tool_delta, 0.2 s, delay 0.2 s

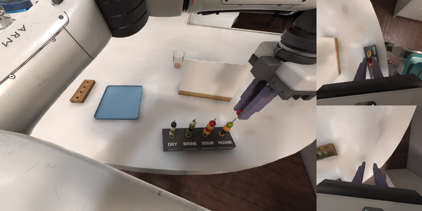R 552 267 287, 0 100 0, 83 0 -55, 30. L 241 270 199, 0 100 -1, -2 -1 -100, 19. Base. Head 20 51. Camera 444, 0 77 63, 100 0 0

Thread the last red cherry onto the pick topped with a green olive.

L501499528501500500495 B500500500
